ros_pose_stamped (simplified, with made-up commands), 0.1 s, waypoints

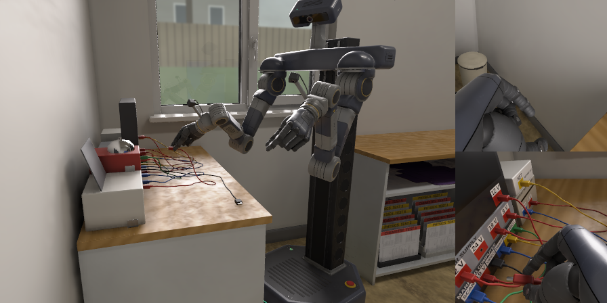R 561 -266 900, 68 -19 -71, -27 -96 0, 0, tips 7 35 124, 17 56 126, 7 44 65, -10 42 58, -22 41 52. L 526 266 995, 56 -47 -68, -65 -76 -1, 18, tips 15 -24 124, 15 -71 125, 6 -43 74, -10 -40 66, -21 -39 60. Base. Camera 1094 873 1175, -56 -80 -23, -82 58 0
right_pose: {position: {x: 0.5608, y: -0.2662, z: 0.9001}, orientation: {x: 0.916, y: -0.125, z: 0.379, w: 0.050}}
right_gripper: {position: 0.0002}
right_thumb: {thumb_x: 0.0070, thumb_y: 0.0351, thumb_z: 0.1241}
right_index: {index_x: 0.0167, index_y: 0.0565, index_z: 0.1259}
right_middle: {middle_x: 0.0065, middle_y: 0.0441, middle_z: 0.0648}
right_ring: {ring_x: -0.0101, ring_y: 0.0421, ring_z: 0.0576}
right_little: {little_x: -0.0217, little_y: 0.0408, little_z: 0.0524}
left_pose: {position: {x: 0.5257, y: 0.2658, z: 0.9955}, orientation: {x: 0.861, y: -0.317, z: 0.374, w: 0.134}}
left_gripper: {position: 0.0184}
left_thumb: {thumb_x: 0.0151, thumb_y: -0.0236, thumb_z: 0.1240}
left_index: {index_x: 0.0149, index_y: -0.0706, index_z: 0.1252}
left_middle: {middle_x: 0.0064, middle_y: -0.0434, middle_z: 0.0742}
left_ring: {ring_x: -0.0096, ring_y: -0.0401, ring_z: 0.0659}
left_little: {little_x: -0.0210, little_y: -0.0394, little_z: 0.0598}
base: {forward: 0.0000, left: 0.0000, turn_left: 0.000}

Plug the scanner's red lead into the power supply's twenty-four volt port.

right_pose: {position: {x: 0.5547, y: -0.1738, z: 0.8896}, orientation: {x: 0.930, y: -0.077, z: 0.358, w: 0.026}}
right_gripper: {position: 0.0006}
right_thumb: {thumb_x: 0.0124, thumb_y: 0.0430, thumb_z: 0.1225}
right_index: {index_x: 0.0176, index_y: 0.0492, index_z: 0.1234}
right_middle: {middle_x: 0.0065, middle_y: 0.0451, middle_z: 0.0633}
right_ring: {ring_x: -0.0101, ring_y: 0.0431, ring_z: 0.0561}
right_little: {little_x: -0.0216, little_y: 0.0416, little_z: 0.0516}
left_pose: {position: {x: 0.5265, y: 0.2655, z: 0.9952}, orientation: {x: 0.861, y: -0.317, z: 0.374, w: 0.134}}
left_gripper: {position: 0.0186}
left_thumb: {thumb_x: 0.0150, thumb_y: -0.0236, thumb_z: 0.1240}
left_index: {index_x: 0.0148, index_y: -0.0709, index_z: 0.1249}
left_middle: {middle_x: 0.0064, middle_y: -0.0435, middle_z: 0.0745}
left_ring: {ring_x: -0.0097, ring_y: -0.0404, ring_z: 0.0652}
left_little: {little_x: -0.0208, little_y: -0.0394, little_z: 0.0600}
